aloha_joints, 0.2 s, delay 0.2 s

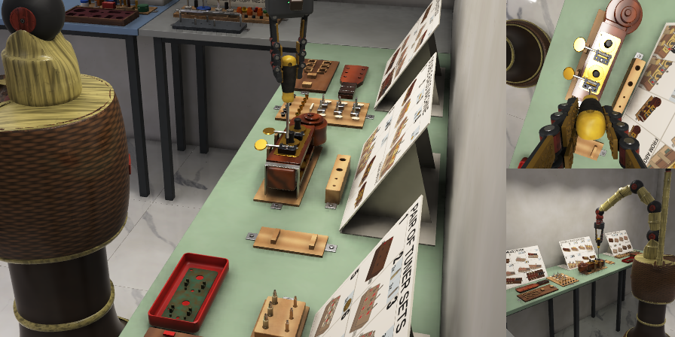R joints 15 5 29 93 1 52 -105, 554 -139 284, 1 1 -100, 100 -1 1, 31. Torso joints 264. Camera 243 -1487 779, 15 87 -47, 98 -17 0
[0.268, 0.085, 0.513, 1.617, 0.015, 0.912, -1.836, 0.23, 0.264]

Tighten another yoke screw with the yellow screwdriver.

[0.268, 0.087, 0.517, 1.620, 0.013, 0.903, -1.835, 0.17, 0.264]
